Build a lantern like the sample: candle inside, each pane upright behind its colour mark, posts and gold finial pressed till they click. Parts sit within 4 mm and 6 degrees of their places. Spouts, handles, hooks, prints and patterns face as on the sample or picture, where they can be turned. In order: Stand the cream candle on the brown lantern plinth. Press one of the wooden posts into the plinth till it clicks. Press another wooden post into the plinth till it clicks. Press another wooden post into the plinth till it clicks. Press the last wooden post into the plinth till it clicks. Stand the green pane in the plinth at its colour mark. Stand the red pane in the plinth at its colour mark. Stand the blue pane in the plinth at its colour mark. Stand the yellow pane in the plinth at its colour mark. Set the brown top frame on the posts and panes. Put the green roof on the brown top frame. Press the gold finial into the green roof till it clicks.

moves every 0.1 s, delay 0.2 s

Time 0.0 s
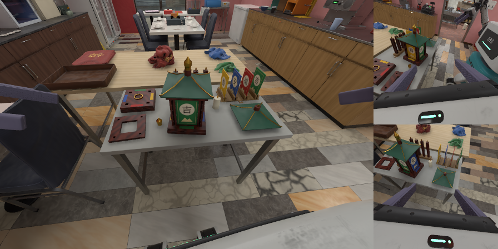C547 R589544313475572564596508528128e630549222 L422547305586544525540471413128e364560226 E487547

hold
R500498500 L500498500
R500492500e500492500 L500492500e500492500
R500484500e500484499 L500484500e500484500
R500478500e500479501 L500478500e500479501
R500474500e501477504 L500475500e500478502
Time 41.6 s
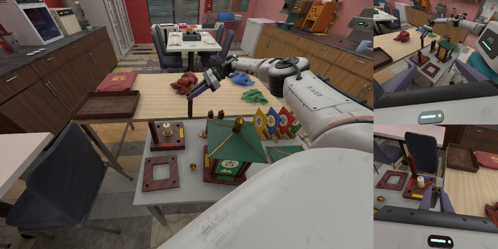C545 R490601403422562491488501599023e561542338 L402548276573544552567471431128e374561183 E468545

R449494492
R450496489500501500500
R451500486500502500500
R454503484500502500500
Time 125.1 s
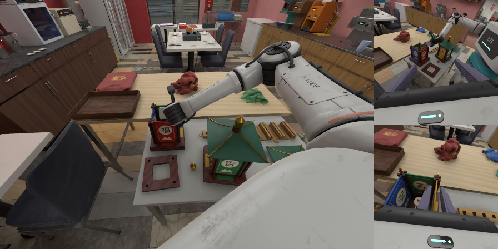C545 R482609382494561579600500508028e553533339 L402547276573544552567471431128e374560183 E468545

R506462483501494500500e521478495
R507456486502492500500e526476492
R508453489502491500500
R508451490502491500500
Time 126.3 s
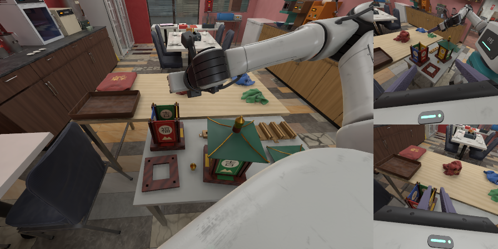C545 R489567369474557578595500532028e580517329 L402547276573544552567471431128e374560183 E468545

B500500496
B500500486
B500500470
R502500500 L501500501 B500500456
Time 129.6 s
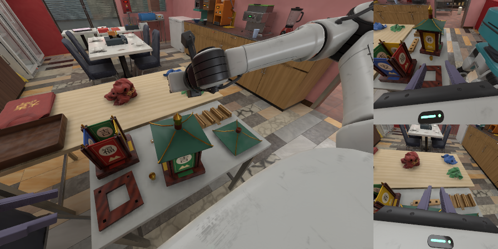C545 R489567369474557578595500532028e580517329 L413601276571551548561489422062e383575172 E468545

L510552500502503505500
L510551500502503505500
L511548501502503505500
L512542502501502504500
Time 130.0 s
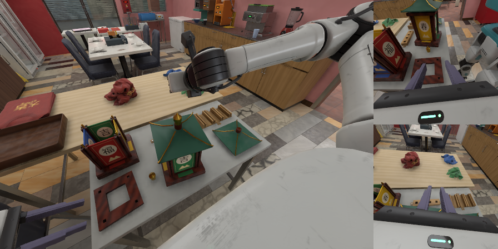C545 R489567369474557578595500532028e580517329 L418628276570555546557496418062e390586172 E468545

L512532504500501503500
L511521505
L508512505500500501500
L505506503
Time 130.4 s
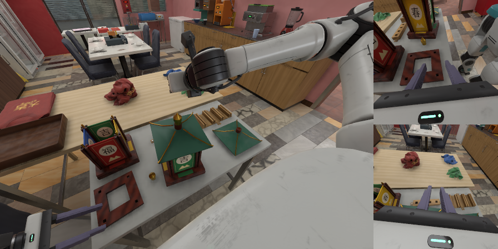C545 R489567369474557578595500532028e580517329 L424643278569557545555500416062e394592175 E468545

hold
hold
L500500500
hold
hold
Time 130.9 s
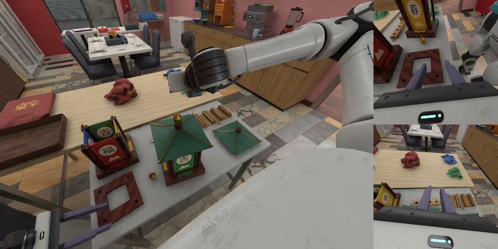C545 R489567369474557578595500532028e580517329 L425644278568558545555500416062e395593176 E468545

L502501502
L504504504
L509508506
L513511509501500500500
L515512511
L515513510500500500500
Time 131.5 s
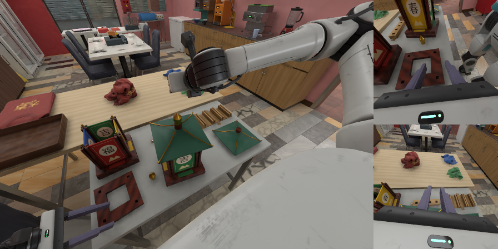C545 R489567369474557578595500532028e580517329 L428647281568557545555500416062e396595178 E468545

L511510508
L507506505
L503503502
hold
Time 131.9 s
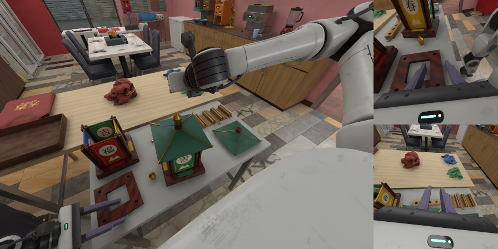C545 R489567369474557578595500532028e580517329 L434652285569557545555500416062e399599181 E468545

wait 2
L500500500500500500460
L500500500500500500460
L500500500500500500460
hold
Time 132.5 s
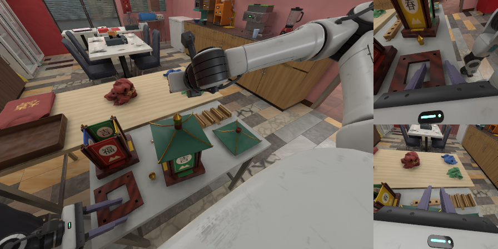C545 R489567369474557578595500532028e580517329 L434652285568557545555500416062e399599182 E468545

L500500500500500500460
L500499500500500500490
L500499500500500500490
L500500500500500500490
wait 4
L500496500
L500491500
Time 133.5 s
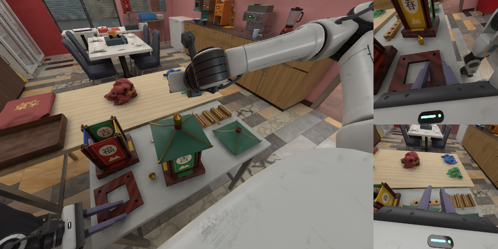C545 R489567369474557578595500532028e580517329 L434652285568557545555500416041e399599182 E468545

L500482501
L500473502
L499463504501501500500
L499456506e490492504
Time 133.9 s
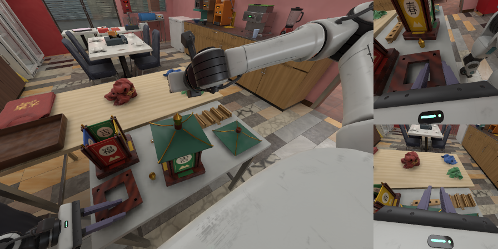C545 R489567369474557578595500532028e580517329 L434646285568557545555500417041e398597181 E468545

L499451508
L499448510
L498448510500501500500
L498448510
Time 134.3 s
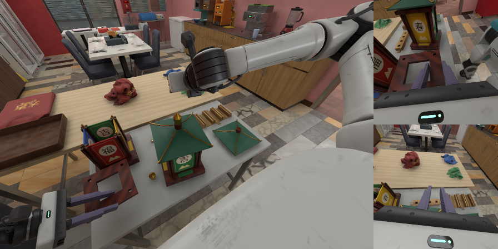C545 R489567369474557578595500532028e580517329 L434626288569557545554500416041e393593182 E468545

L499448511501502499500
L498449512
L495453516
L492459522
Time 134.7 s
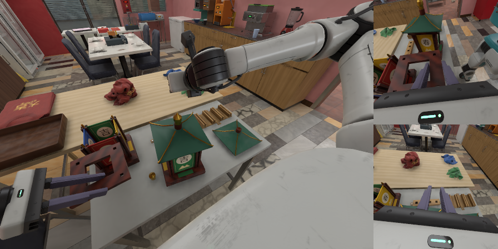C545 R489567369474557578595500531028e580517329 L433603293570557543553500415041e386587190 E468545

L487469530501501500500
L482478537
L479488542500501500500
L478497544
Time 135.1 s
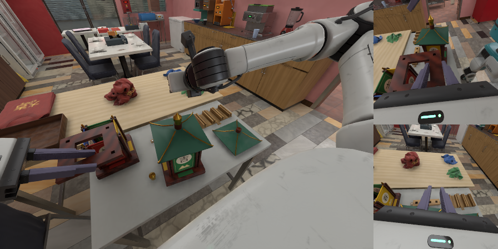C545 R489567369474557578595500531028e580517329 L427586306571557542551500414041e383581210 E468545

L478504545
L478510544501500501500
L481514537
L485517528
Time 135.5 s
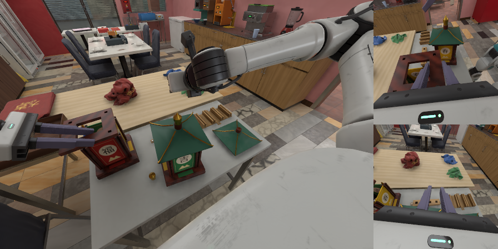C545 R489567369474557578595500531028e580517329 L419586323572557540550499413041e385576225 E468545

L491517517
L495516508
L497511503
L499507501501500500500
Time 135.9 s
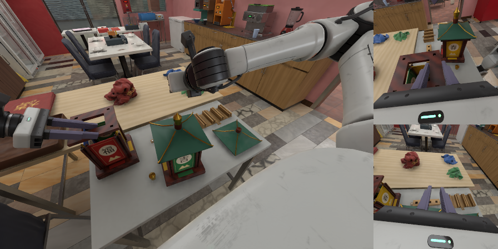C545 R489567369474557578595500532028e580517329 L413594334571557541550500413041e389572237 E468545

hold
hold
hold
hold
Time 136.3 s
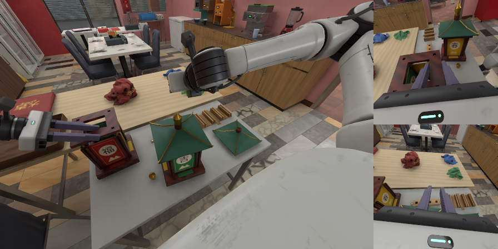C545 R489567369474557578595500532028e580517329 L413595334571557541550500413041e389572237 E468545

hold
L500502499
L501505499
L501508500
L501511500500500501500
L500512500
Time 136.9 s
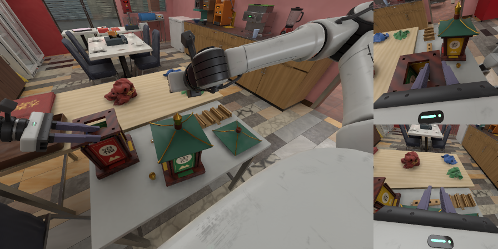C545 R489567369474557578595500532028e580517329 L413597334571557541550500413041e389573237 E468545

L500511500
L500509500
L500506500
hold
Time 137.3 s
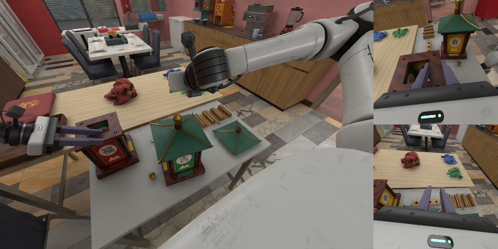C545 R489567369474557578595500532028e580517329 L413602334571557541550500413041e390574236 E468545

hold
L500501500500500500521
hold
hold
hold
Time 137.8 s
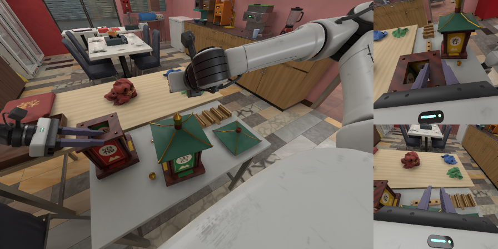C545 R489567369474557578595500532028e580517329 L413603334571557541550500413042e390575236 E468545

hold
hold
R502500501500498500518 L497498498
R503501502499496500500 L494496496
R507502504499493499500 L490491494
